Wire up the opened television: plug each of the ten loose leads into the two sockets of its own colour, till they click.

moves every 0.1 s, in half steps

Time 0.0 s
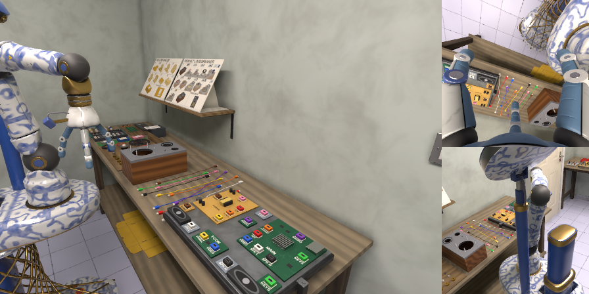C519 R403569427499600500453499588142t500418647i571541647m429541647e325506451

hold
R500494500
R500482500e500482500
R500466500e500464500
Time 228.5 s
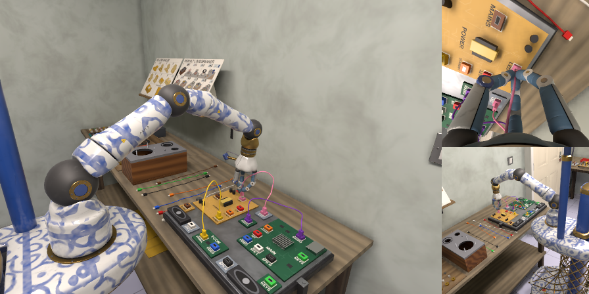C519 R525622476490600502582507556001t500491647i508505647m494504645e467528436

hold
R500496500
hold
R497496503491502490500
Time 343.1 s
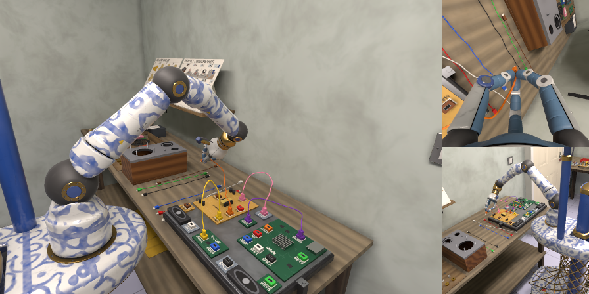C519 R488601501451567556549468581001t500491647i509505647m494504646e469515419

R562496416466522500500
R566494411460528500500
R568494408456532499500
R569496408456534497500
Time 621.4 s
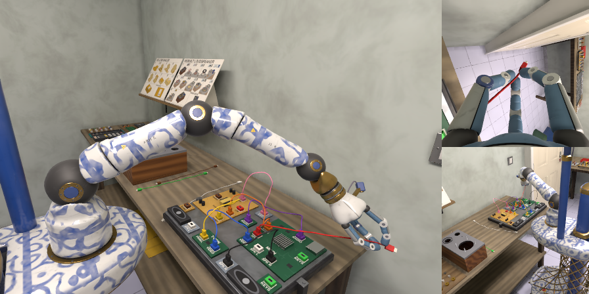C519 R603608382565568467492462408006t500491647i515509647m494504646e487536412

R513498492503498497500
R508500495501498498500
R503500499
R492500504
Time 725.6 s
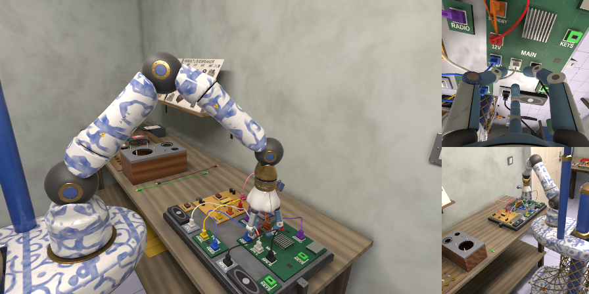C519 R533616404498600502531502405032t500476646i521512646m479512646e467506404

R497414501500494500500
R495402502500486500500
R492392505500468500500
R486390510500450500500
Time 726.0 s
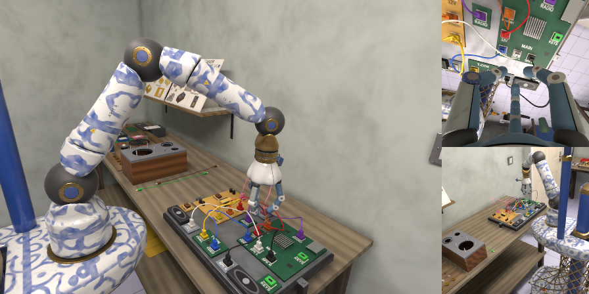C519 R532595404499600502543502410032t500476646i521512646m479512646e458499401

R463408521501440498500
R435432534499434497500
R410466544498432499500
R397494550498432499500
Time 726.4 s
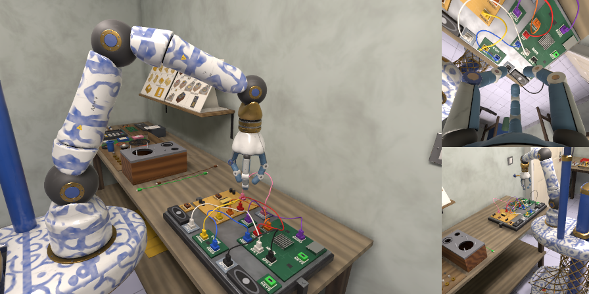C519 R518580411500600501580501440032t500476646i521512646m479512646e442491396

R394508551498432499500
R394510551497434501500
R404508548499442502500
R414508543499452502500
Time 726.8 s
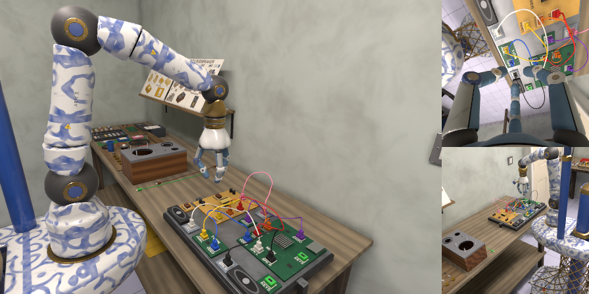C519 R496581421501600500599499484032t500476646i521512646m479512646e427487390

R428508535499466502500
R440506529499478502500
R453504523501488503500
R466504517
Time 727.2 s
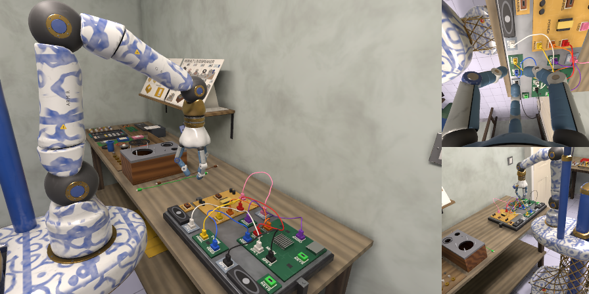C519 R483582427501600500600499502032t500476646i521512646m479512646e420486387

R482502508
hold
R500500500500500500500
hold
Rt500505500i496497500m505497500
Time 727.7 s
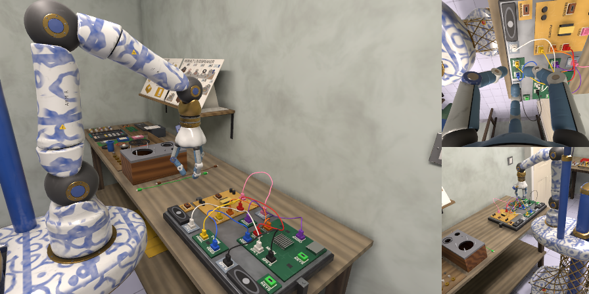C519 R480583429500600500600500503032t500476646i521512646m479512646e419486386

hold
hold
Rm502499500
hold
hold
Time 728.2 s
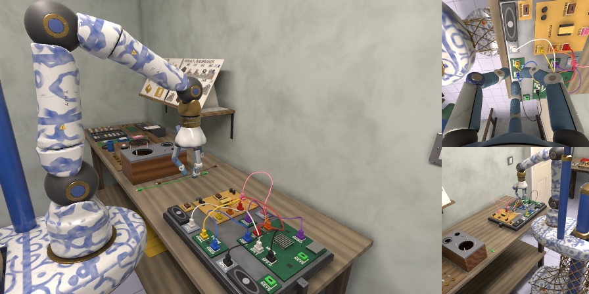C519 R480583429500600500600500503022t500481646i517510646m483510647e419486386

hold
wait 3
R499516502500492500500
R497536503500480500500
R499548504500464500500
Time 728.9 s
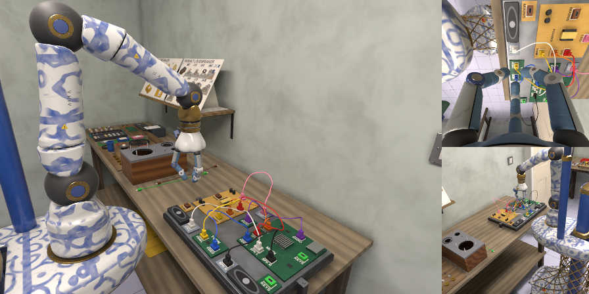C519 R480588429500600500599500514022t500481646i517509646m483510647e421486387

R499554502500450500500
R499560502500440500500
R499560502500438500500
R500558500500446500500
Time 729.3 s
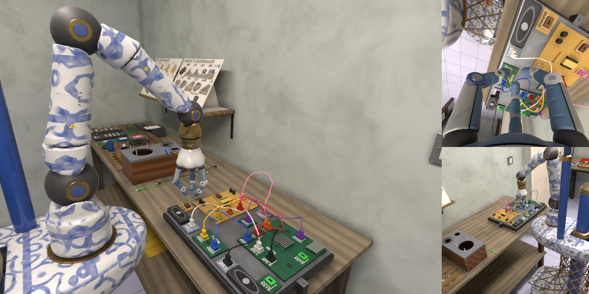C519 R479599430500600500586500550022t500481646i517509646m483510647e427487393

R500556500501458498500
R500556500501478498500
R500556500500492500500
R500546500
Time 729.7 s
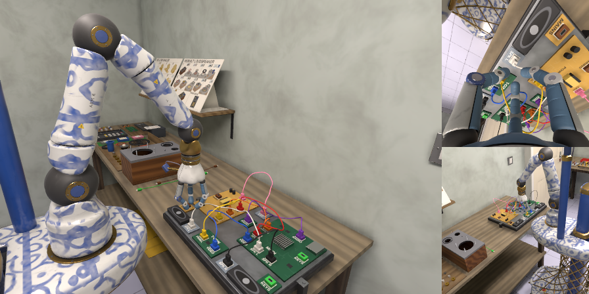C519 R479613430500600500574500567022t500481646i517509646m483510647e434489399

R500534500
R498518499
hold
hold
hold
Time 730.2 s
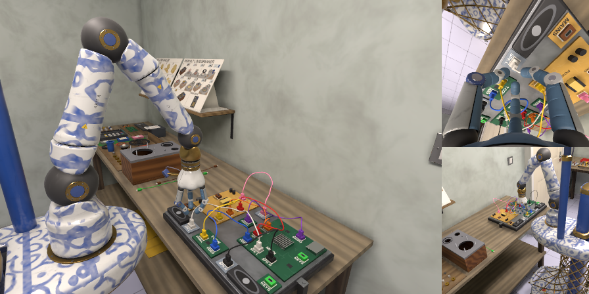C519 R479617429500600500574500567022t500481646i517509646m483510647e437490401

R500514500
R501526498
R503526499
R501520498
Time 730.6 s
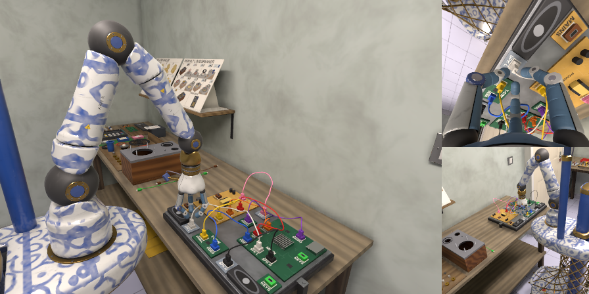C519 R479621429500600500574500567022t500481646i517509646m483510647e440492403

R500512500
hold
hold
hold
Rt500508500i495497500m505497500
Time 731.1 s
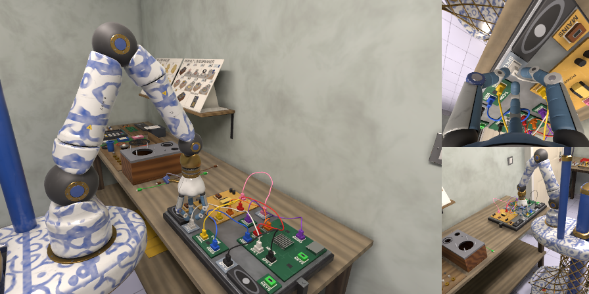C519 R479623429500600500574500567022t500481646i517509646m483510647e441492404

hold
Rt500506500i495497500m505497500
Ri495497500m506497499
Ri494497500m506496499
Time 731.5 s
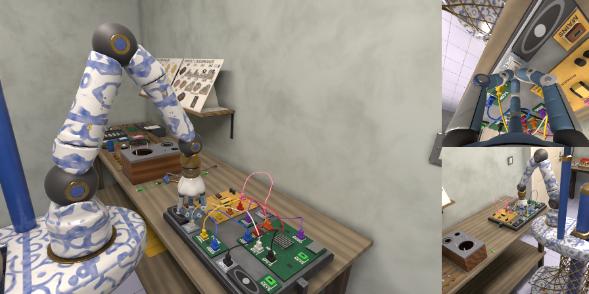C519 R479623429500600500574500567009t500488646i512506646m489506647e441492404

Ri494497499m506497499
hold
hold
hold
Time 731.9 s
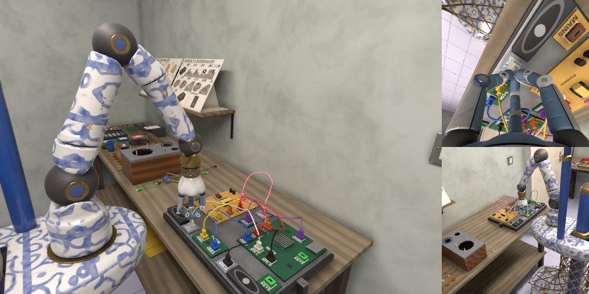C519 R479622429500600500574500567004t500488646i508504647m493504646e441492404

hold
hold
hold
R498502499
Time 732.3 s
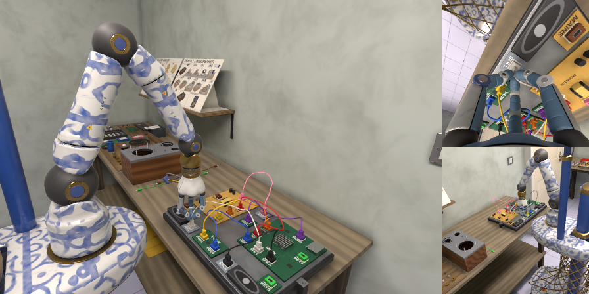C519 R479622429500600500574500567003t500488646i508504647m493504646e441492404

R500504500
R500508500
R500510500
R500510500i497499499
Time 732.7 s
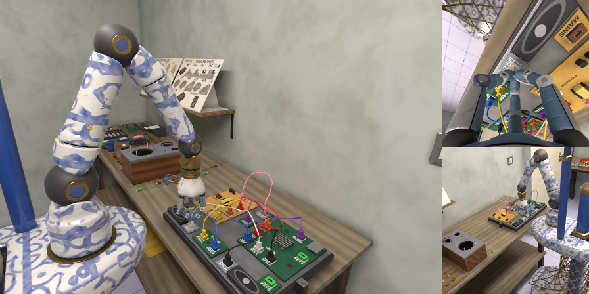C519 R479624429500600500574500567002t500488646i508504646m494503646e442493405

R500510500
R498514499m501500500
R498518499i496499498
R498524499i495499498m501502502
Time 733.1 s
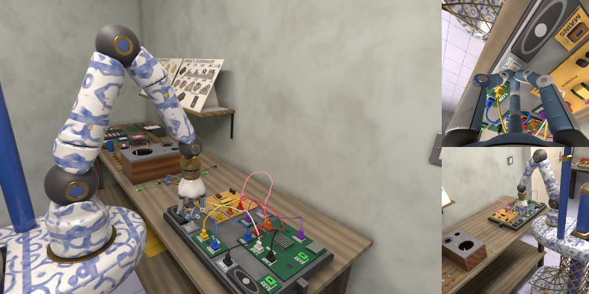C519 R480624430500600500574500567001t500488646i507503646m495502644e443493405

R497524497i493498498m500503503
R497524497i492498498m501504503
Rt500502501m500505504
Rt500503501i493499499m500506504
hold
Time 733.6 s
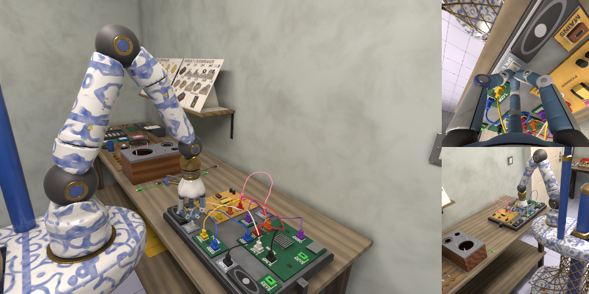C519 R480624430500600501574499567000t500488647i507504646m496502644e443493405

hold
hold
hold
hold
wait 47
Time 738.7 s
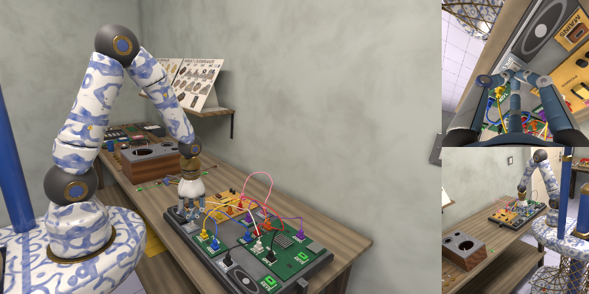C519 R480624429500600501574499567000t500489648i507504646m496502644e443493405

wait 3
R498518499t500499498i496499499m497502501
R498512499t500496498m495503502
R498504499t500494499m494503503
R498498499t500499499m496503502
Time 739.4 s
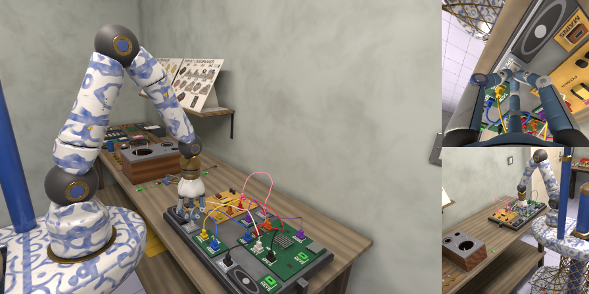C519 R479624430500600500574500567004t500484646i506505647m493503645e442493405

R498498499t500502500m500501501
Rm502500500
Rt500503501
hold
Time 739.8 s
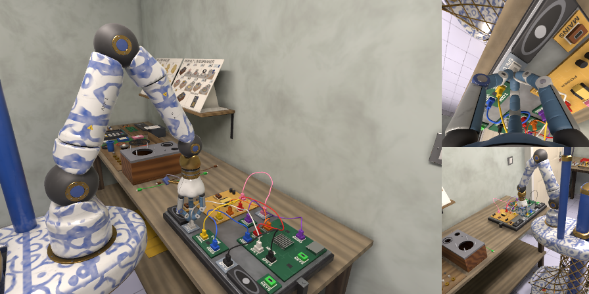C519 R479624429500600500574500567002t500488647i506505647m492503646e442493405

Rt500493500i505503500m495503500
Rt500494499
Rt500494499
Rt500493500i505502500m496503500
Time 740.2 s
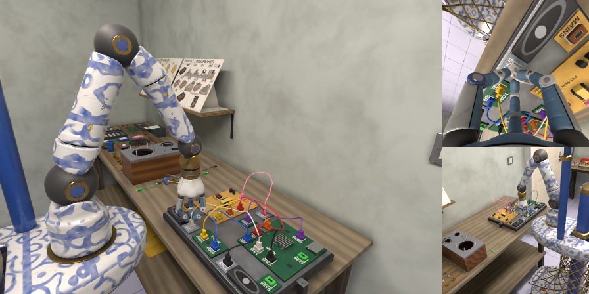C519 R479624429500600500574500567012t500482646i510507647m488506646e442493405

Rt500491500i505502500m496503500
Rt500491500i505502499m496503499
Rt500490500i505502499m496503499
Rt500489501i505502499m495503500
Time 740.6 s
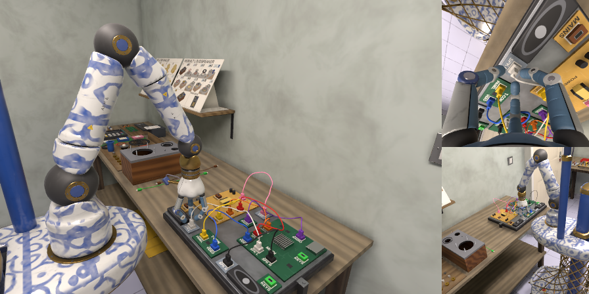C519 R479624429500600500574500567028t500470646i515510646m484509645e442493405

Rt500488501i506503500m494504501
Rt500491500i507503500m493504501
Ri507504501m493504501
Ri508504501m493504501
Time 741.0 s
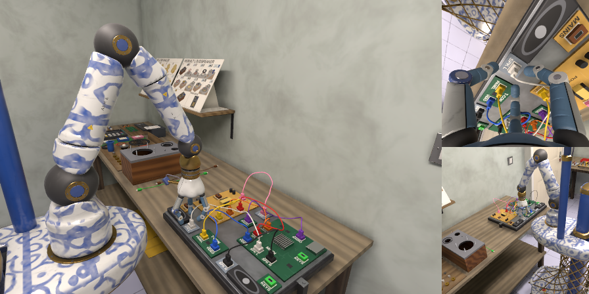C519 R479624429500600500574500567047t500459646i523513646m476514646e442493405

Ri508505501
Ri508504500m497502500
Ri508504500
R500496500i501501500
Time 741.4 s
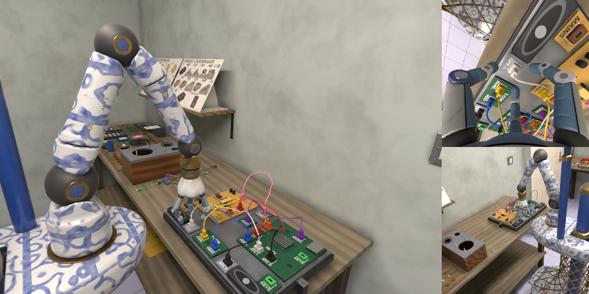C519 R479624429500600500574500567057t500459646i532518646m472516647e442493405

R500480500i502501500
R501462498i502501500
R501444498i502501500
R500430500i502501500
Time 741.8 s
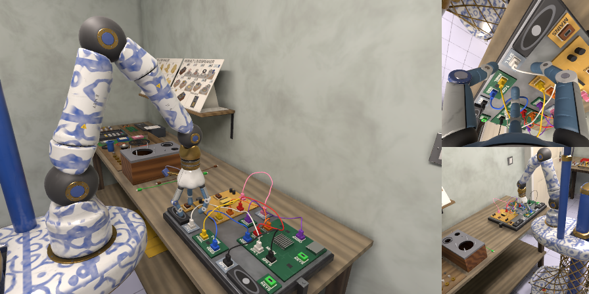C519 R479614429500600500574500567058t500459646i533519646m472516647e436490400

R497414501i502501500
R494406506500496500500
R476414532500486500500i502501500
R455430560499472502500
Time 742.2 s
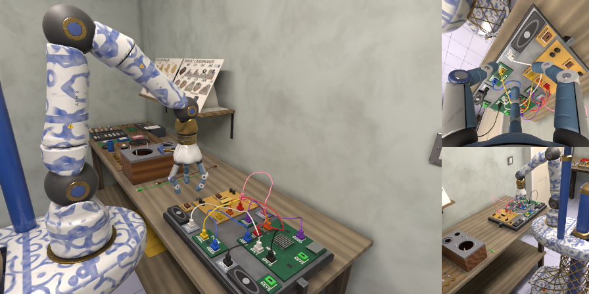C519 R475595434500600501569499572059t500459646i535520646m472516647e424487391

R439460580499456502500
R431486592500442500500
R427498595500436500500
R425502594499432502500
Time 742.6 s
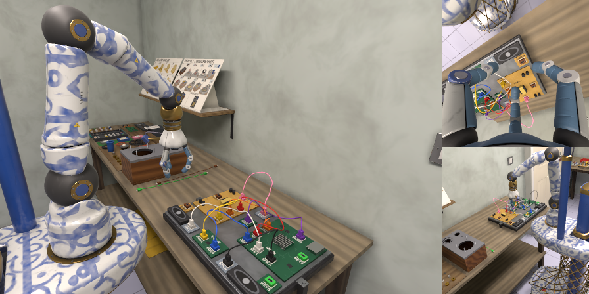C519 R460591453501600500532500595060t500459646i536520646m472516647e422487393

R427502595499432502500
R427502595502432501500
R427502595502432501500
R428500593501432503500
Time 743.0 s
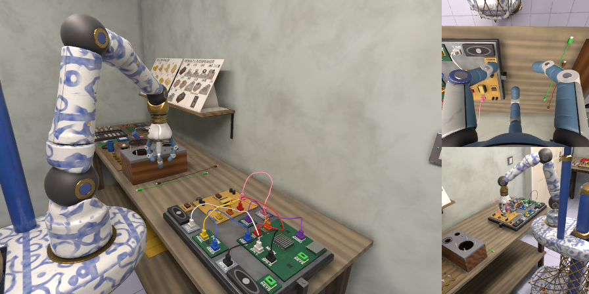C519 R444591473501600499481501598060t500459646i536520646m472516647e425489404

R428502593501432503500
R428502593502432501500
R427500595502432501500
R428500593502434501500
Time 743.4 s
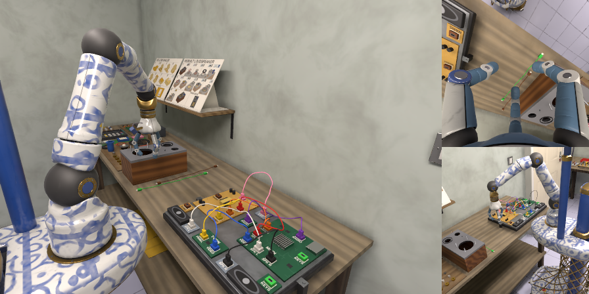C519 R431591491500600499440501580060t500459646i536520646m472516647e428494418

R428502593502438501500
R429508591502444501500
R440538578502460501500
R455572558502476501500
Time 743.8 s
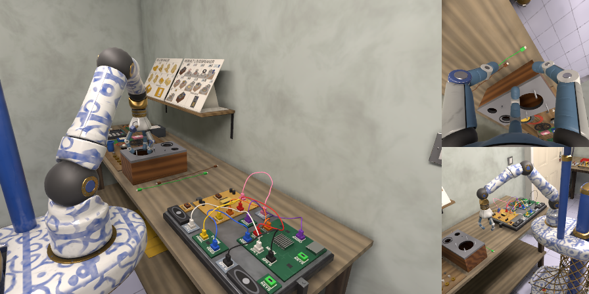C519 R414597512500600499412501548060t500459646i536520646m472516647e428504435

R476598532502488501500
R492612510
R502608501
R503596499
